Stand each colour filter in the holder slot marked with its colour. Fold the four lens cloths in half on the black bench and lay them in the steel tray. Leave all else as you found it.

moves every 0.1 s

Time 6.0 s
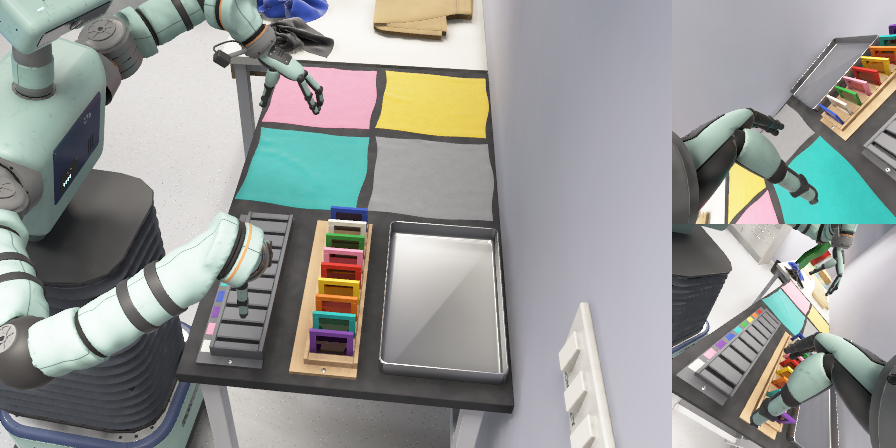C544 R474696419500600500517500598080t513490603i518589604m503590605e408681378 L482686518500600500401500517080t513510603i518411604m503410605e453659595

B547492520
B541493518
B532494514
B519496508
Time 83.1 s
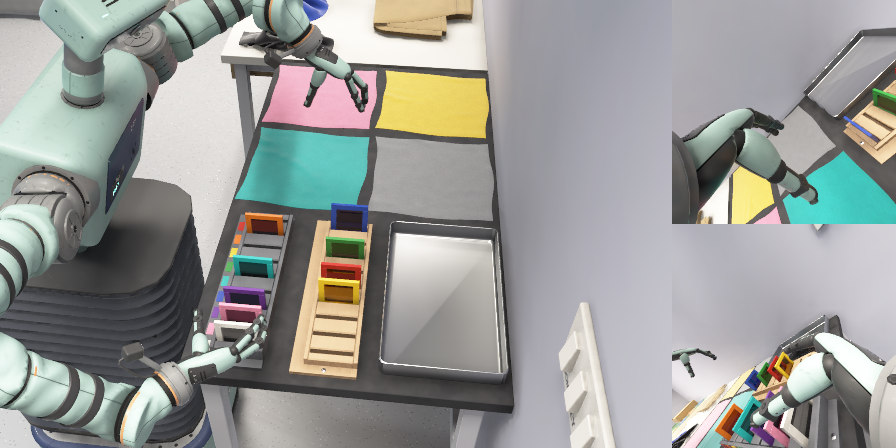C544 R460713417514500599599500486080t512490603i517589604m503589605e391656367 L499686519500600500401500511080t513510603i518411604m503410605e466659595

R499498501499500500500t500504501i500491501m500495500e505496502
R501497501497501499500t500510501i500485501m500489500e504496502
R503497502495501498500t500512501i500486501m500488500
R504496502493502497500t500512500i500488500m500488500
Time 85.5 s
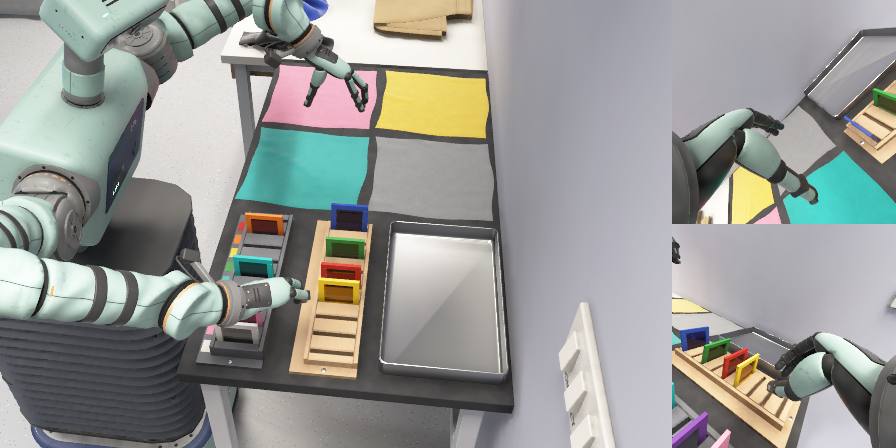C544 R482709425522582552596472504016t512525605i518554605m503554605e393641375 L499686520500600500401500511080t513510603i518411604m503410605e466659595

R508497505490490502500
R508498505491490503500e509574469
R506498505491489503500e517571479
R507498507491488502500e523557489
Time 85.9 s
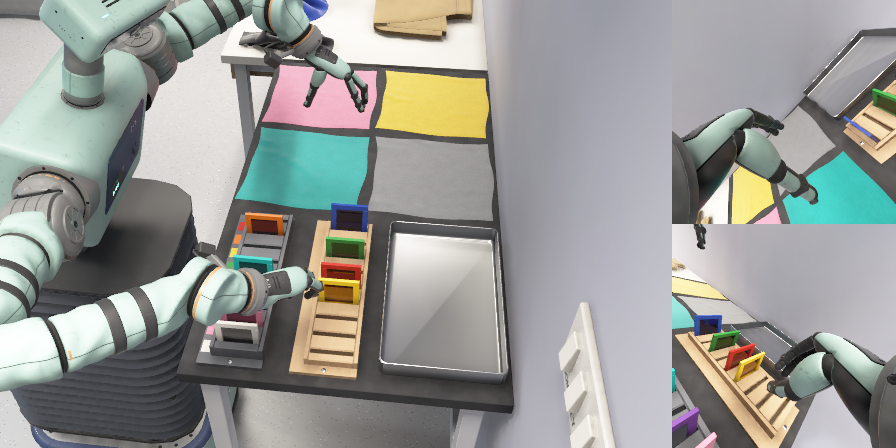C544 R486709427512590543595477522016t512525605i518554605m503554605e396669363 L499686519500600500401500511080t513510603i518411604m503410605e466659595

R507499508492488502500e526541497
R506500508492488501500e526529501
R506499508492487501500e526522503
R506500508493487501500e528517506
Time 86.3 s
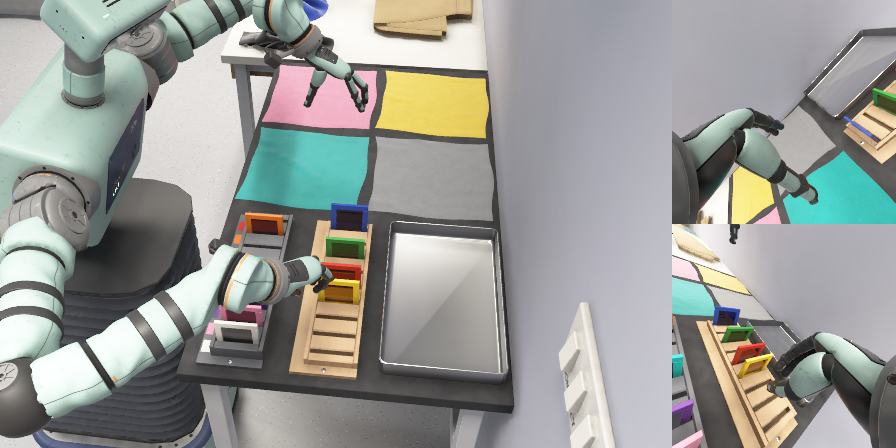C544 R489709430502594533589483543016t512525605i518554605m503554605e407683363 L499686519500600500401500511080t513510603i518411604m503410605e466659595

R507499508494487500500
R506500508495487500500
R505500508495487500500
R506500508494487499500
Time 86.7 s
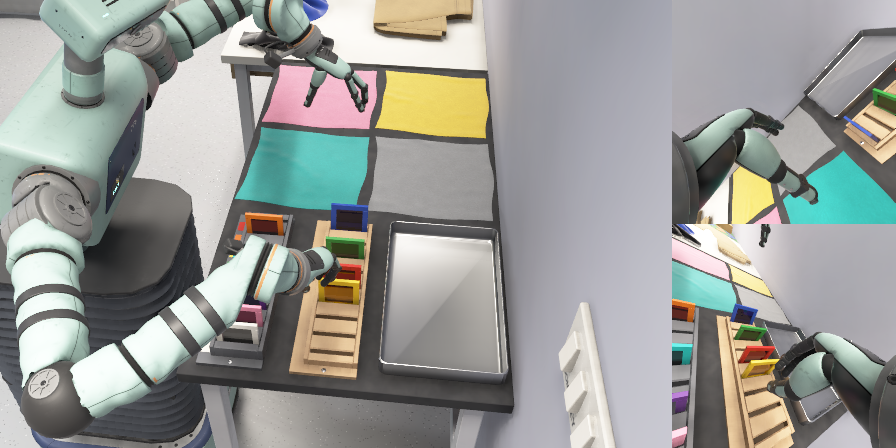C544 R492710433496597525578488561016t512525605i518554605m503554605e417687366 L499686519500600500401500511080t513510603i518411604m503410605e466658595

R506500509495487499500
R505501509496487499500
R505501509496487498500
R505501509496486498500
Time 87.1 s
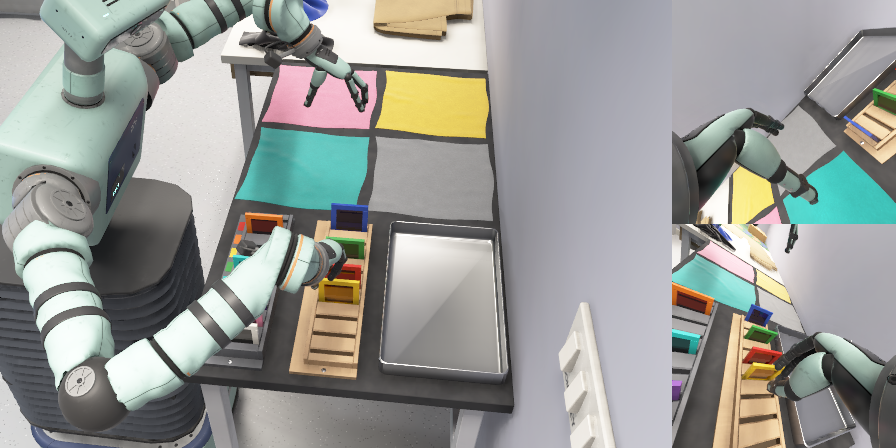C544 R495711436493598517564491577016t512525605i518554605m503554605e426691370 L499686519500600500401500511080t513510603i518411604m503410605e466658595

R505500509496486498500
R504501509496487498500
R504501510496487498500
R504501510496486497500
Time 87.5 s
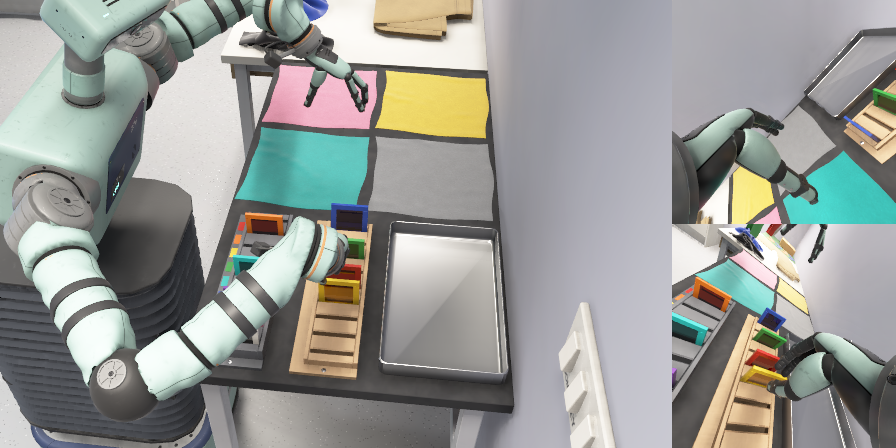C544 R497712440493599510546495589016t512525605i518554605m503554605e434692375 L499686519500600500401500511080t513510603i518411604m503410605e466658595

R504501509497486497500
R504502509497487497500
R504502509497487496500
R504501509497487497500
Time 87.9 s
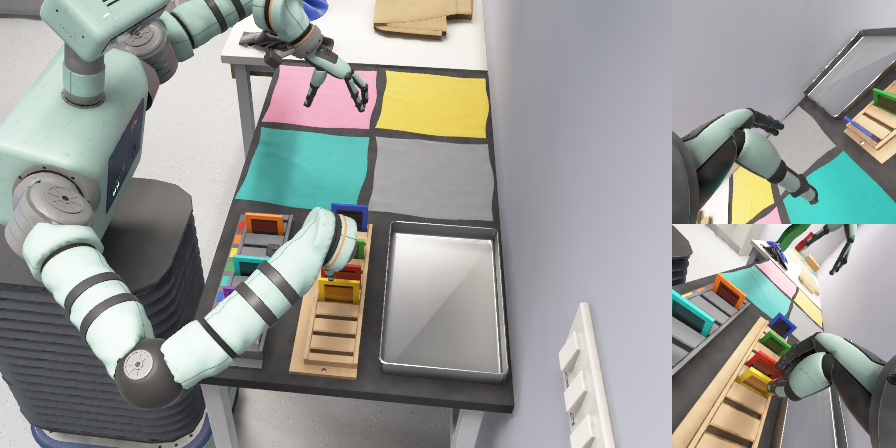C544 R500714444497600504526497597016t512525605i518554605m503554605e441694380 L499686520500600500401500511080t513510603i518411604m503410605e466658595

R503501508497489498500
R502501507498491498500
R501500505499494498500
R500499503499497498500
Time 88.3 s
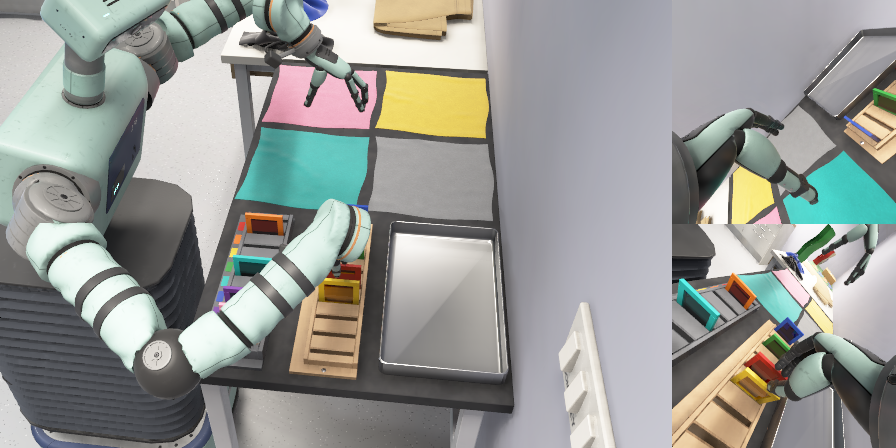C544 R501715447499600500512500599016t512525605i518554605m503554605e445694384 L499686520500600500401500511080t513510603i518411604m503410605e466658595

R499498501500499499500
hold
R499499500500500500500
hold
hold
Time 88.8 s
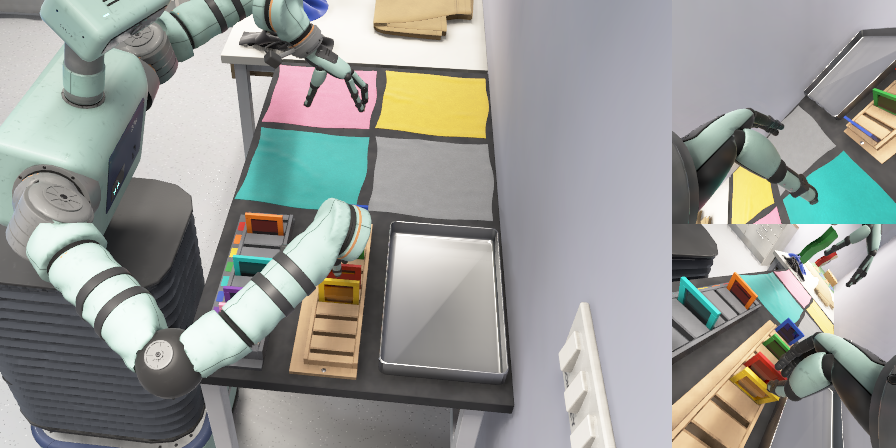C544 R501715447500600500511500599016t512525605i518554605m503554605e445694384 L499686520500600500401500511080t513510603i518411604m503410605e466658595

hold
R499500500
R499504500
R498509500
R498513500
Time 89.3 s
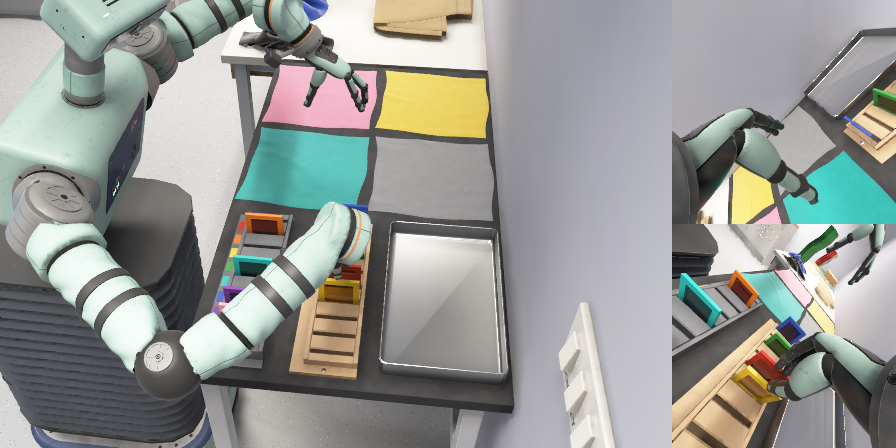C544 R501717447500600500511500599016t512525605i518554605m503554605e444696384 L499686520500600500401500511080t513510603i518411604m503410605e466658595

R499515500
R499514500
R499510500
R499505500
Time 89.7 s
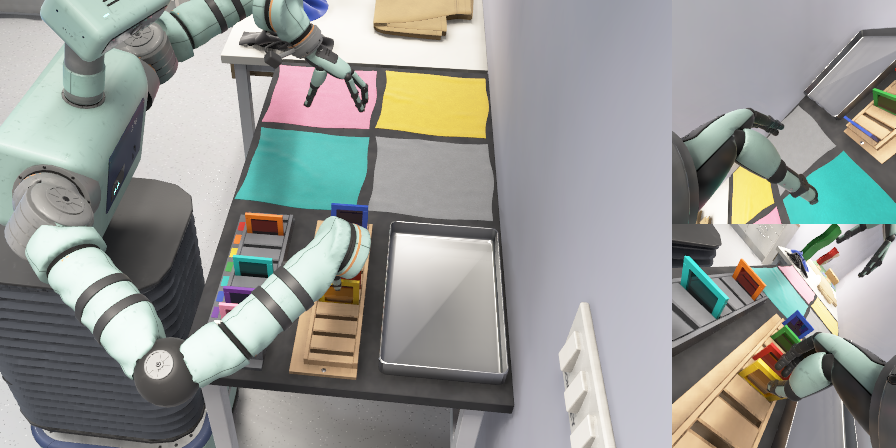C544 R501724446500600500511500599016t512525605i518554605m503554605e443700384 L499686520500600500401500511080t513510603i518411604m503410605e466658595

R499502500
hold
hold
hold
Rt500506500i500496500m500495500
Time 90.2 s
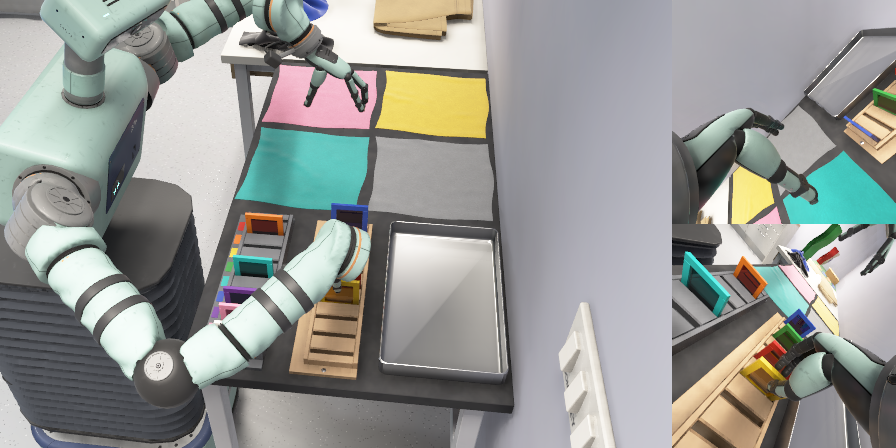C544 R501725446500600500511500599016t512525605i518554605m503554605e443700384 L499686520500600500401500511080t513510603i518411604m503410605e466658595

hold
Rt500506500i500496501m500494500
Rt500506499i500496500m500494499
Rt500506500i500494500m500494500
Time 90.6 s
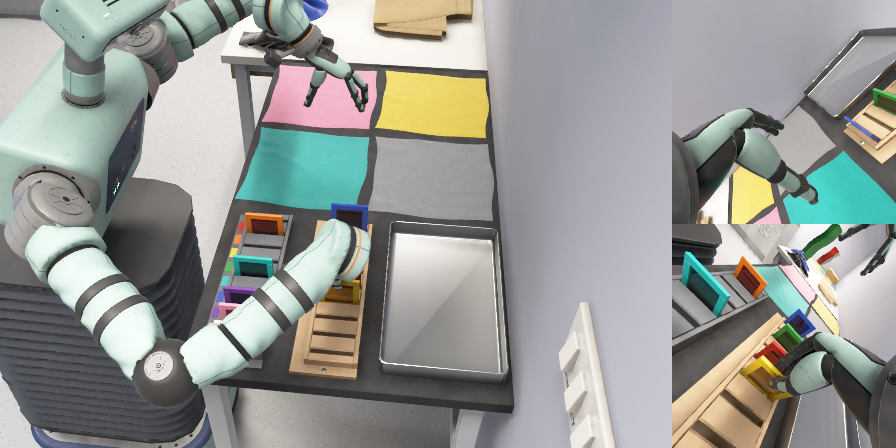C544 R501725446500600500511500599004t513531605i518549606m503548606e443700384 L499686520500600500401500511080t513510603i518411604m503410605e466658595

Rt500501500i500493500m500499500
Rt500503499i500498499m500498499
Rt502516494i499492496m501495497
Rt503528487i499486492m501491495
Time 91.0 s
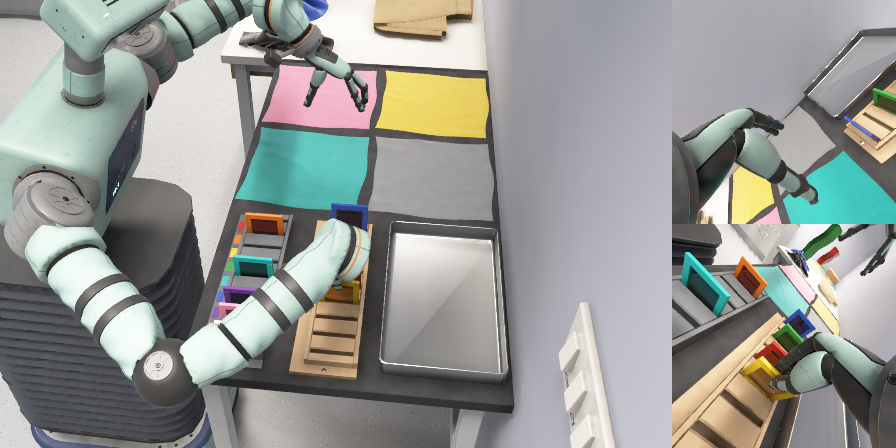C544 R501725446500600500511500599002t513532605i517546606m503546606e443700384 L499686520500600500401500511080t513510603i518411604m503410605e466658595

Rt505533482i499481490m501489494
hold
Ri498481490m500488494
Rt504531483i499480490
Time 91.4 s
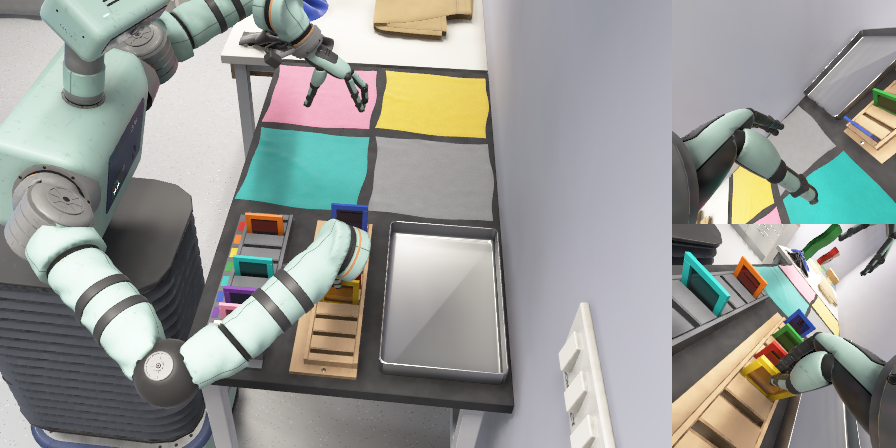C544 R501725446500600500511500599000t513534605i517546605m504546605e443700384 L499686520500600500401500511080t513510603i518411604m503410605e466658595

hold
hold
R499495500
R499492501
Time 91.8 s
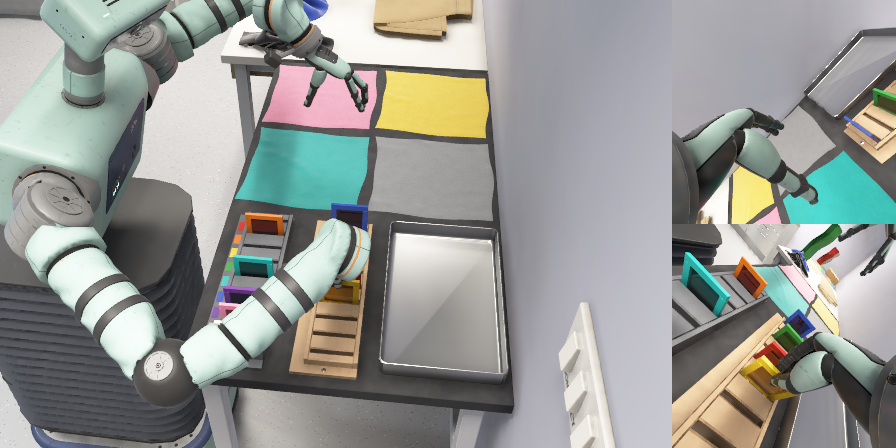C544 R501724446500600500511500599000t513534605i517546605m503546606e443700384 L499686520500600500401500511080t513510603i518411604m503410605e466658595

R498487501
R498481500
R499474500
R499469501
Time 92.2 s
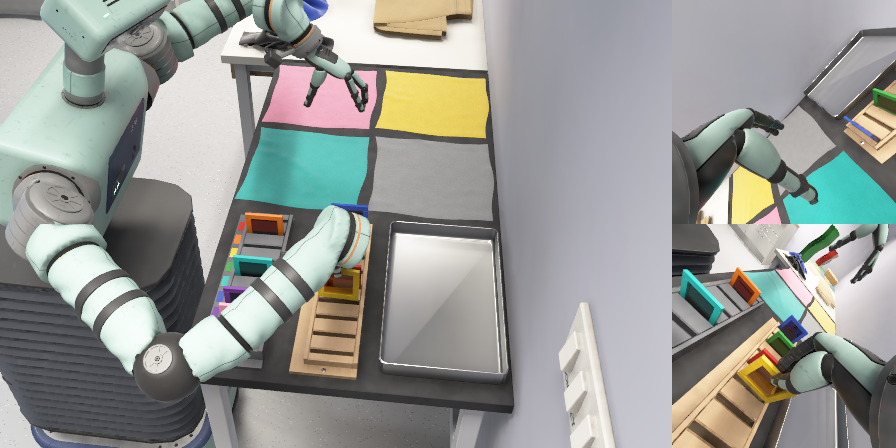C544 R501717446500600500511500599000t513534605i517546605m503546605e444695384 L499686520500600500401500511080t513510603i518411604m503410605e466658595

R499467500
R499466501
R496468504
R491471507
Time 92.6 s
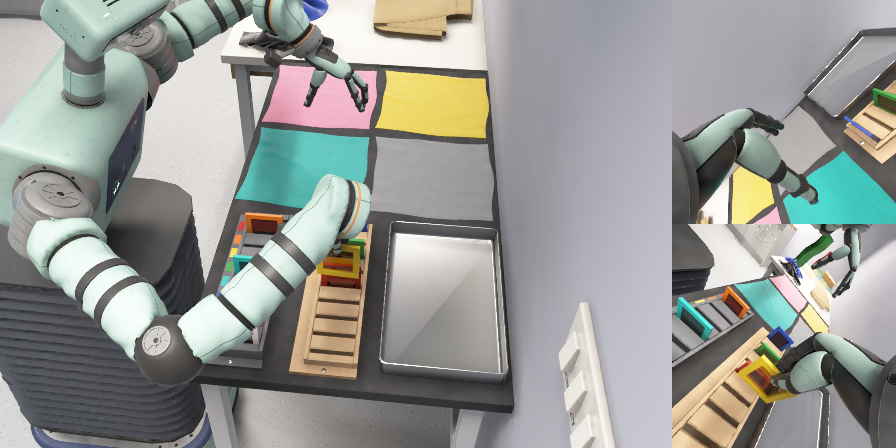C544 R501703447500600500511500599000t513534605i517546605m503546605e446686384 L499686520500600500401500511080t513510603i518411604m503410605e466658595

R484480513
R479489519
R476495521
R475497521
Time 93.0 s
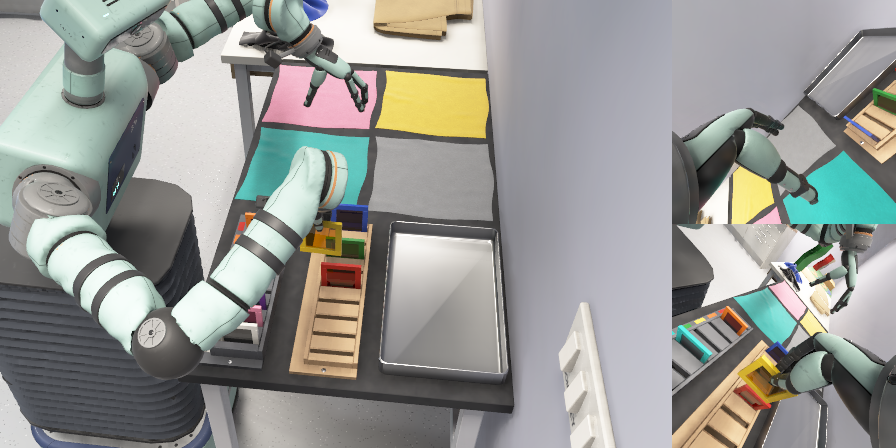C544 R492697454500600500511500599000t513534605i517546605m503546605e446683384 L499686520500600500401500511080t513510603i518411604m503410605e466658595

R476498521
R476499522e504504503
R475499522e504504504
R475499521
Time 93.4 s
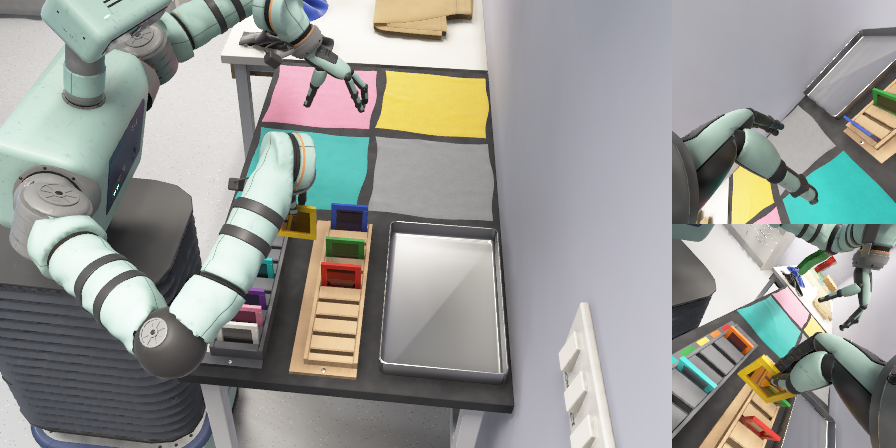C544 R482697464500600500511500599000t513534605i517546605m503546605e447683385 L499686520500600500401500511080t513510603i518411604m503410605e466659595

R476498521
R475499522
R476500522
R477503520
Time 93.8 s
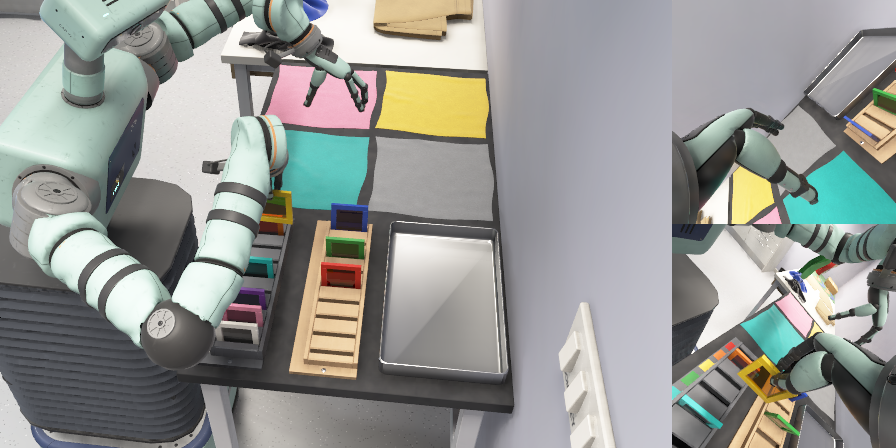C544 R471697473500600500511500599000t513534605i517546605m503546605e449682387 L499686520500600500401500511080t513510603i518411604m503410605e466658595

R481513515
R487522510
R493527505
R498528502
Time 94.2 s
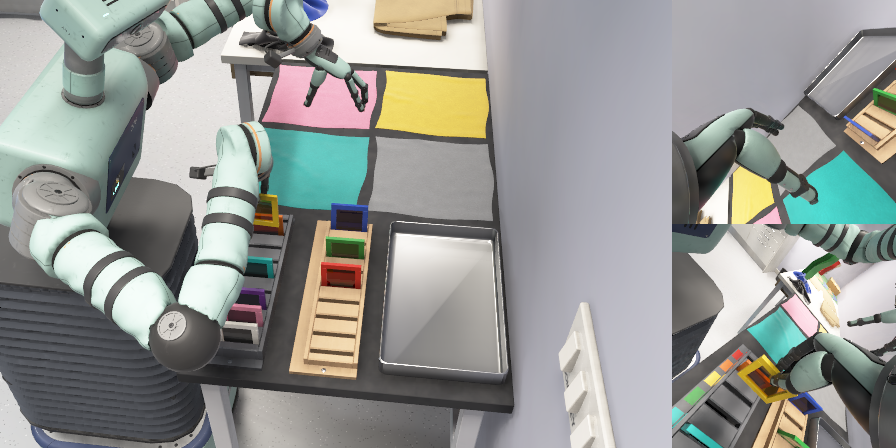C544 R466707478500600500511500599000t513534605i517546605m503546605e450687388 L499686520500600500401500511080t513510603i518411604m503410605e466658595

R499524500
R499519500e497519500
R498512500e498515501
R499506500
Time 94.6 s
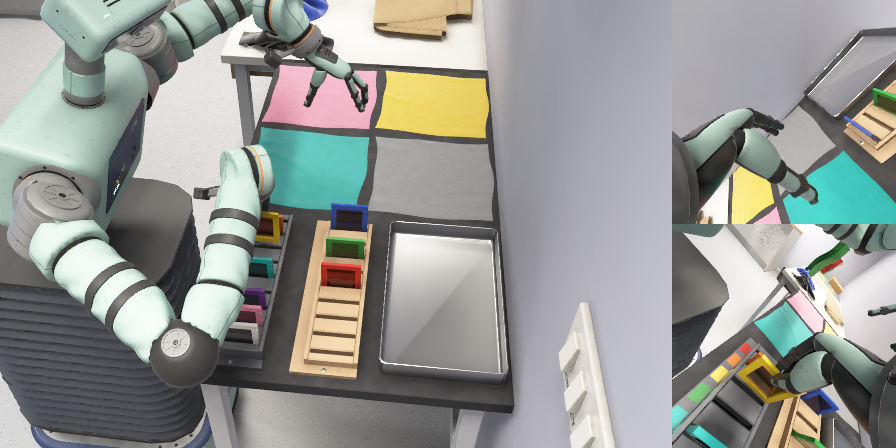C544 R465716478500600500511500599000t513534605i517546605m503546605e449695388 L499686520500600500401500511080t513510603i518411604m503410605e466658595

R499502500
Rt503531483
hold
hold
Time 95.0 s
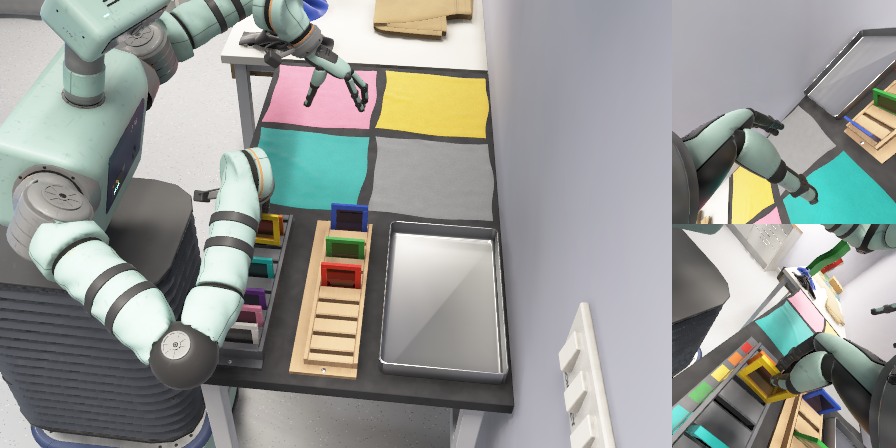C544 R465717478500600500511500599000t512534605i517546605m503546606e449696388 L499686520500600500401500511080t513510603i518411604m503410605e466658595

hold
hold
R499499499
hold
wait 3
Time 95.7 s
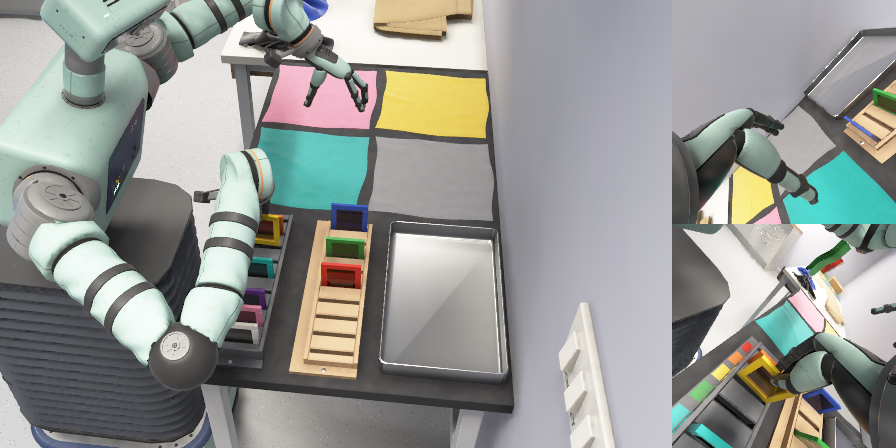C544 R465717478500600500511500599000t512534605i517546605m503546606e448696388 L499686520500600500401500511080t513510603i518411604m503410605e466658595

R499499499502499499500
R499500498503499499500
R499501498503499499500
R499503499502498499500
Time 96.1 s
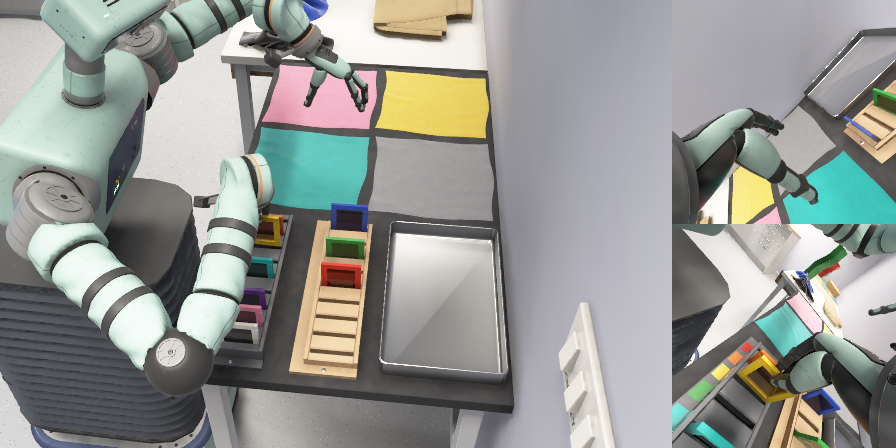C544 R466718478501600504509496599000t512534605i517546605m503546606e447698387 L499686520500600500401500511080t513510603i518411604m503410605e466658595

R499504500
R499503500
R499503500
R499504500
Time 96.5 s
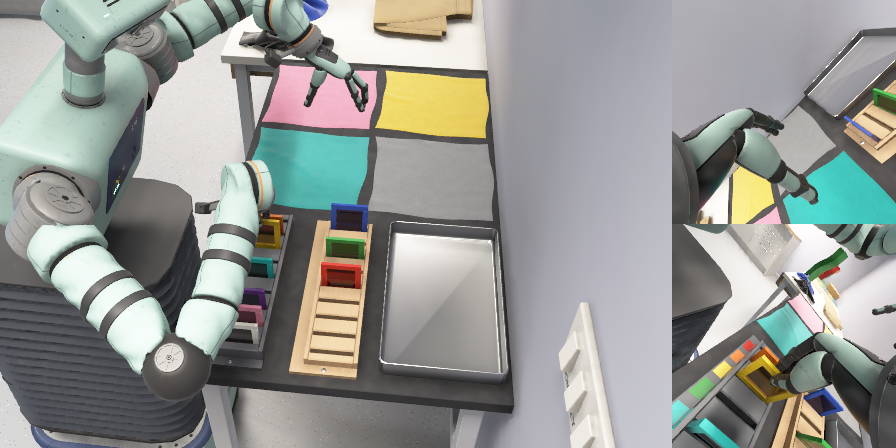C544 R466720477501600504508496600000t512534605i517546605m503546606e446700386 L499686520500600500401500511080t513510603i518411604m503410605e466658595

R499504500
R499504500
R499504500
R499504500
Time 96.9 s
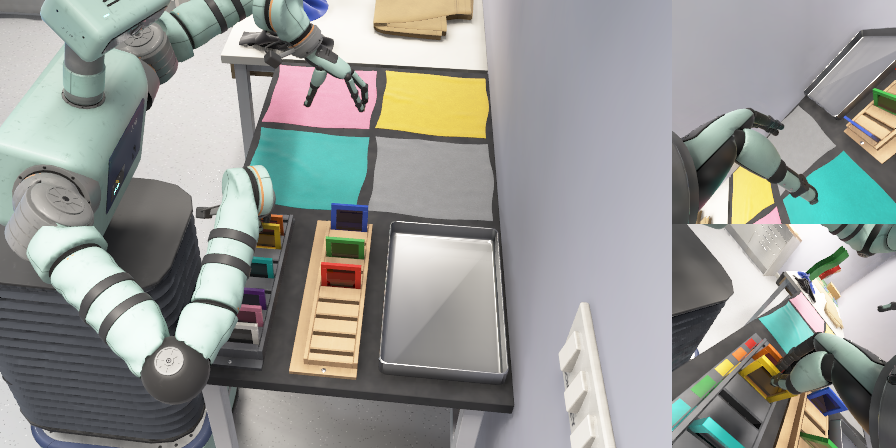C544 R466722477501600504508496600000t512534605i517546605m503546606e445702386 L499686520500600500401500511080t513510603i518411604m503410605e466658595

R498504501
R499504501
R499503500
R499502500
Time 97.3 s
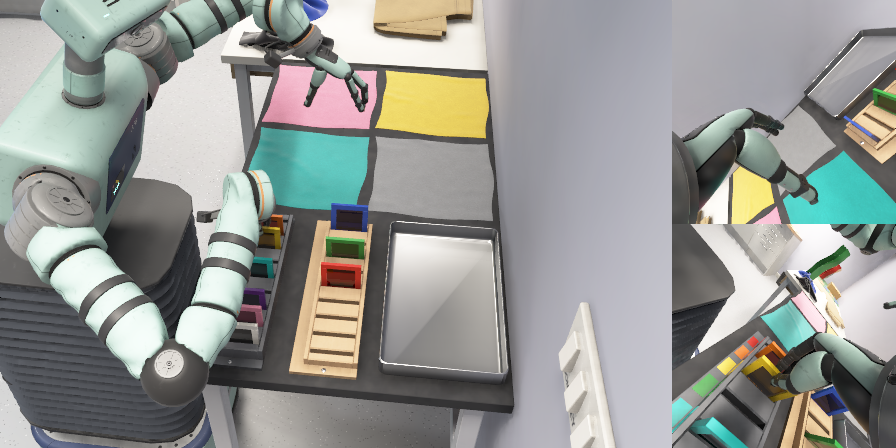C544 R466725478501600504508496600000t512534605i517546605m503546606e444703386 L499686520500600500401500511080t513510603i518411604m503410605e466658595

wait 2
Rt502524489i499485493m501490495
Rt500509497i500495498m501497498
Rt500499500i501500500m500501500
Ri501501500m500501500
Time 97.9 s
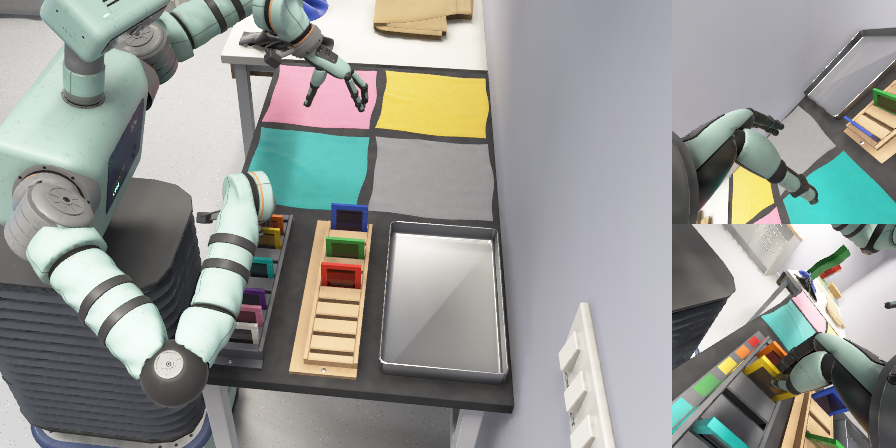C544 R466725478501600504508496600002t512532605i517547605m503547606e444703386 L499686520500600500401500511080t513510603i518411604m503410605e466658595

Rt500499500i500502500m500502500
Rt500498500i500502500m500502500
Rt500494500i500506500m500506500
R499499500t501493500i500506500
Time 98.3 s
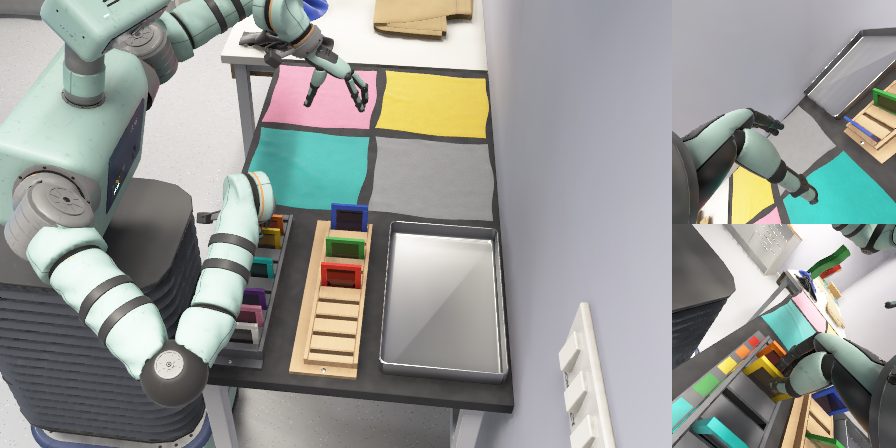C544 R466725478501600504508496600011t512528605i517552605m503551606e444703386 L499686520500600500401500511080t513510603i518411604m503410605e466658595

Rt501495500i500504500
Ri500501500m501501500
hold
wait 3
R499496500
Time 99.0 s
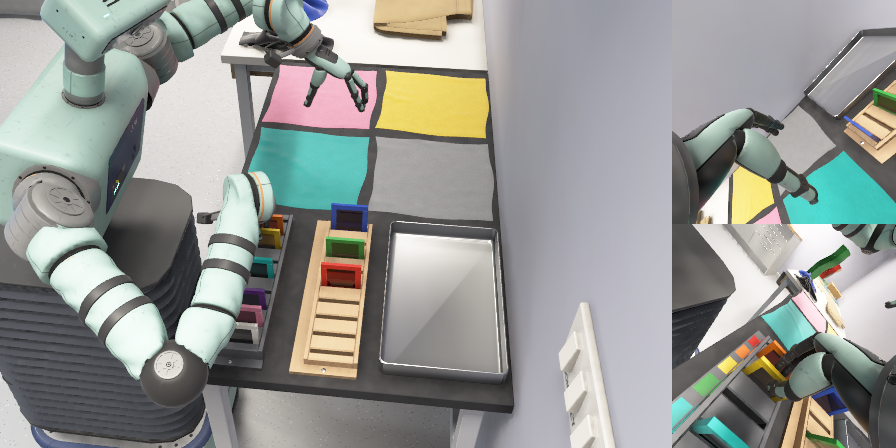C544 R466725478501600504508496600016t513525605i517554605m504554606e444704386 L499686520500600500401500511080t513510603i518411604m503410605e466658595

R499492500499501500500
R499486500498502500500
R501481500498502501500
R508480499498501501500
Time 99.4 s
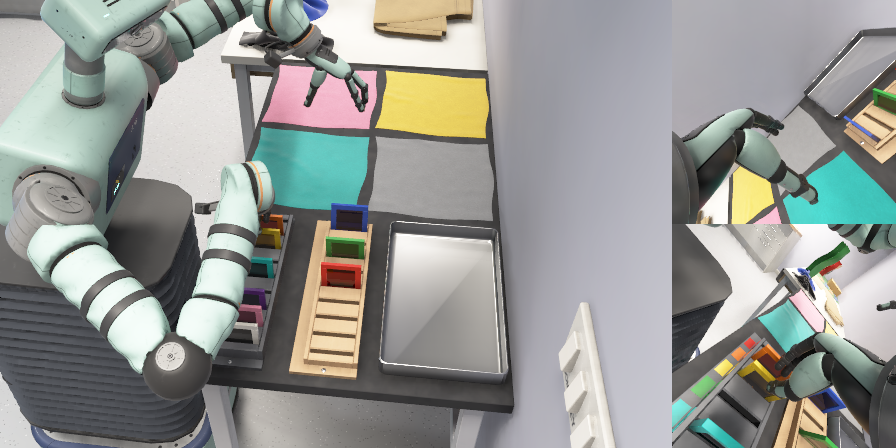C544 R466720477501600502510498599016t513525605i517554605m504554606e446698387 L499686520500600500401500511080t513510603i518411604m503410605e466658595

R517482498498501500500
R525489496
R530495495
R531497494
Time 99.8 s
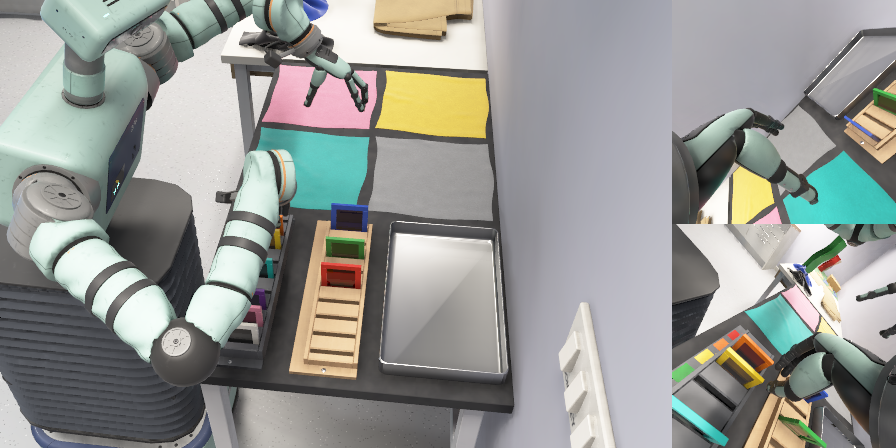C544 R477715476500600500511500599016t513525605i517554605m504554606e449694389 L499686520500600500401500511080t513510603i518411604m503410605e466658595

R531497494e508504510
R531498495
R531498495
R531498495
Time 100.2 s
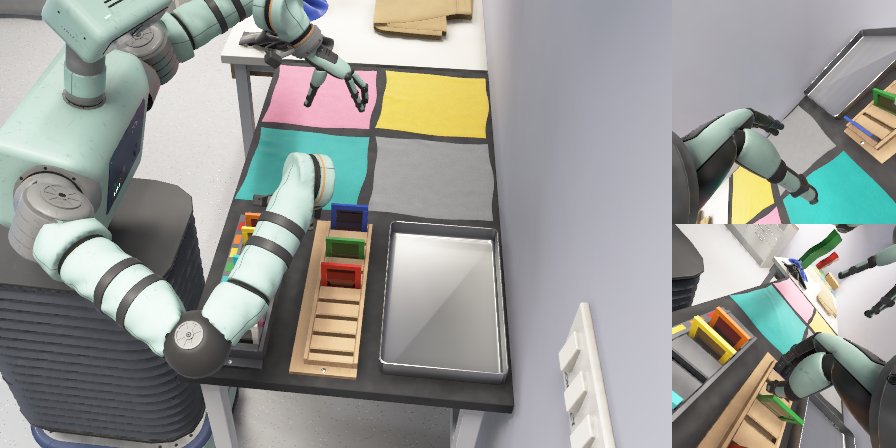C544 R491715473500600500511500599016t513525605i517554605m504554606e453695393 L499686520500600500401500511080t513510603i518411604m503410605e466659595

R530499495
R526506495
R520514496
R510517498
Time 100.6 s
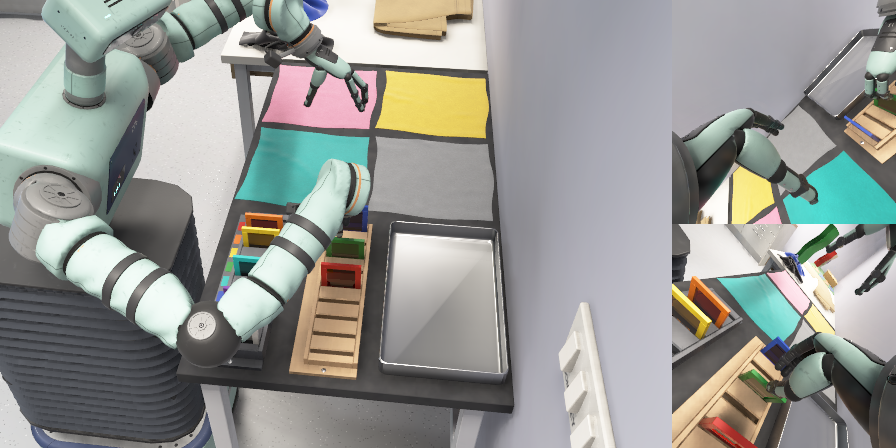C544 R503718471500600500511500599016t513525605i517554605m504554606e456696397 L499686520500600500401500511080t513510603i518411604m503410605e466659595

R502517499
R499512500
R499507500
R499503500
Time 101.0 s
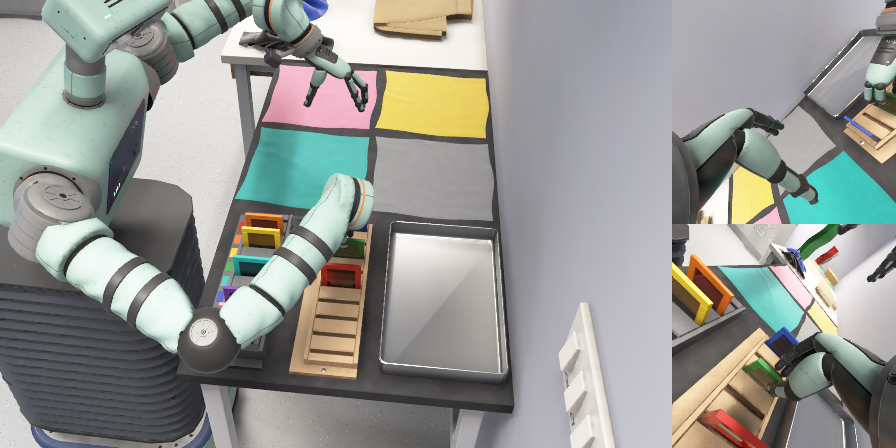C544 R504724471500600500511500599016t513525605i517554605m504554606e455700398 L499686520500600500401500511080t513510603i518411604m503410605e466658595

hold
R499499502
R499499504
R499499505
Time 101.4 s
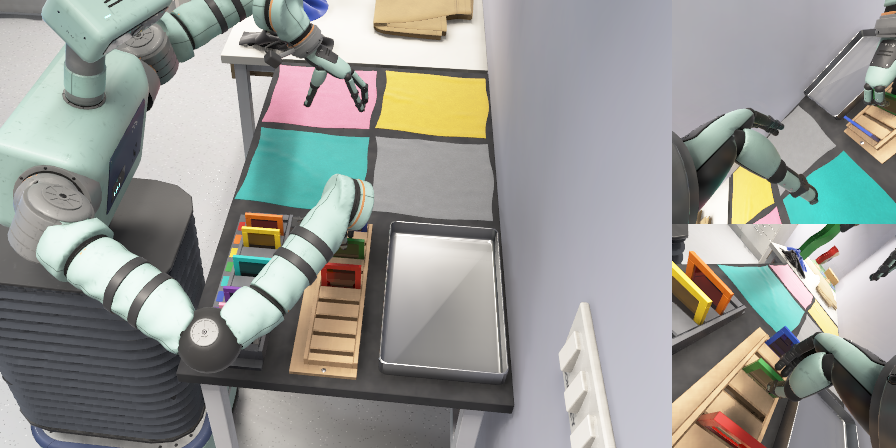C544 R504725472500600500511500599016t513525605i517554605m504554606e455700398 L499686520500600500401500511080t513510603i518411604m503410605e466659595

R499498504
R499498503
hold
hold
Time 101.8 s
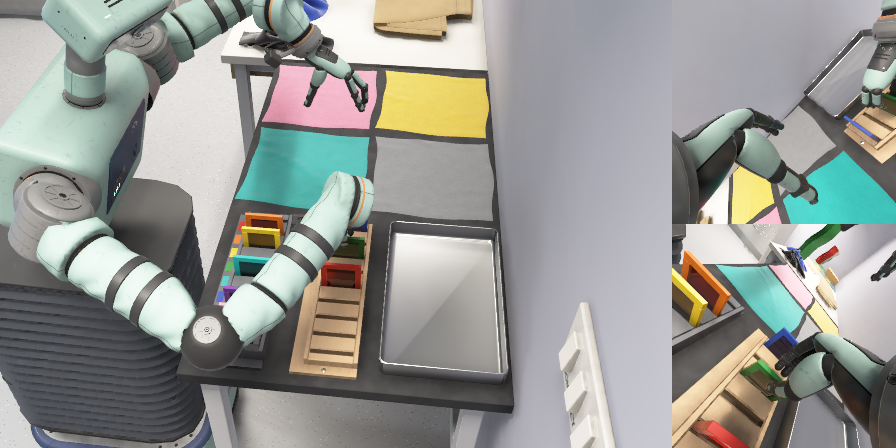C544 R504725473500600500511500599016t513525605i517554605m504554606e456700399 L499686520500600500401500511080t513510603i518411604m503410605e466659595

hold
hold
hold
Rt500504500i500497500m500496500
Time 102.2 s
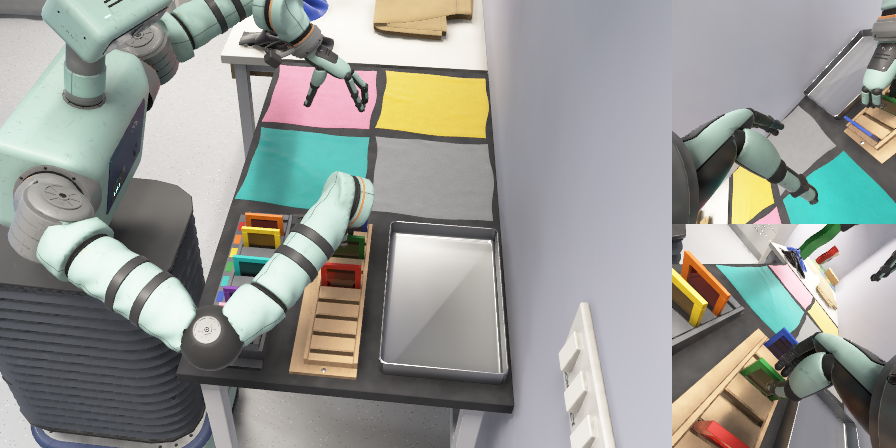C544 R504725473500600500511500599016t513525605i517554605m504554606e456700399 L499686520500600500401500511080t513510603i518411604m503410605e466659595

Rt500507500i500494500m500494500
Rm500494500
Rt500507499i500494499m500493499
Rt500506499i500494499m500493499
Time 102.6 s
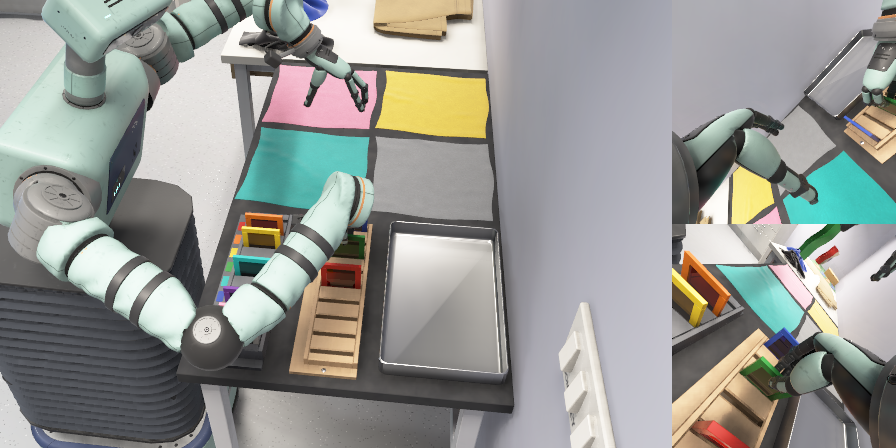C544 R504725473500600500511500599004t513531605i517548605m503547606e456700399 L499686520500600500401500511080t513510603i518411604m503410605e466659595

Rt500501499i500495500m500499499
Rt501511496i500495498m500496498
Rt503523490i499488494m500493496
Rt504533483i499482490m501489494
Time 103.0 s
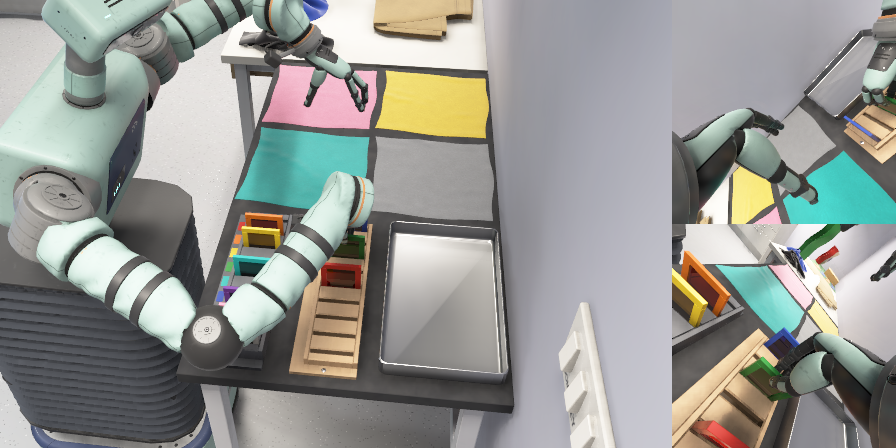C544 R504725473500600500511500599001t513532604i517546605m503546606e456700399 L499686520500600500401500511080t513510603i518411604m503410605e466659595

Rt504531483i499482490m501489494
Ri500481490m501488494
hold
hold
